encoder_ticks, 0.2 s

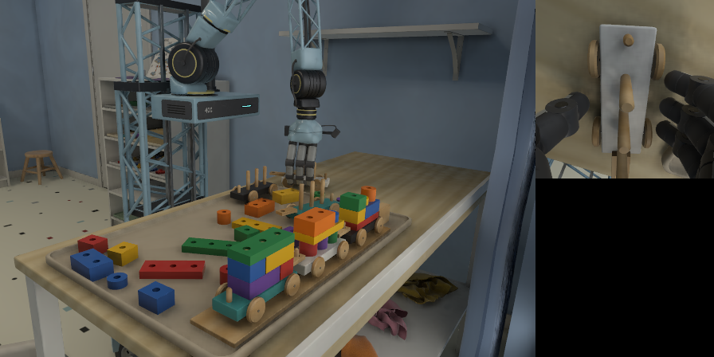R joints -15 34 -13 137 34 12 42, 495 22 37, 1 -1 -100, 32 -95 1, 74, tips 0 -50 176, 30 48 178, 0 48 178, -30 48 178. Torso joints 485. Base. Camera 1096 -1063 357, -54 80 -26, 82 57 2
1873,2434,1896,3603,2438,2184,2525,74,0,-50,176,30,48,178,0,48,178,-30,48,178,485,0,0,2048

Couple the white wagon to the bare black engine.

1873,2433,1896,3603,2438,2184,2525,48,0,-35,176,30,48,178,0,35,178,-30,48,178,485,0,0,2048
